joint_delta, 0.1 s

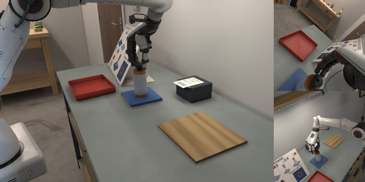R joints 15 31 68 3 107 -137, 663 -28 990, 2 0 -100, 10 99 0, 46, tips 21 33 176, 34 100 178, 9 100 178, -14 57 94, -31 55 84. Torso joints 396. Base. Camera 88 -764 1271, 55 73 -41, 78 -62 -6

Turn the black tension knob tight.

R483591360353714283487t500510500i500493499m500495500r500500500l501500499 B500500500
